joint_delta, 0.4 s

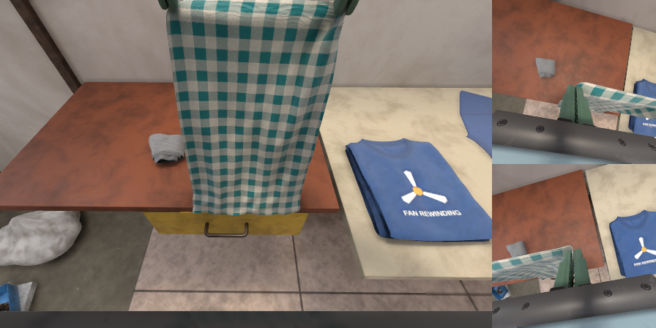R joints 149 31 -92 93 -85 91 -117, 544 -140 1255, 49 0 -87, -1 -100 -1, 4. L joints 141 25 -80 89 89 -99 63, 548 109 1261, 48 0 -88, -1 -100 0, 1. Torso joints 436. Base. Head 0 50. Camera 175 0 1343, 64 0 -77, 0 -100 0

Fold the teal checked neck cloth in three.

R509502505504509513507502 L508499506501510485501499 B500500500
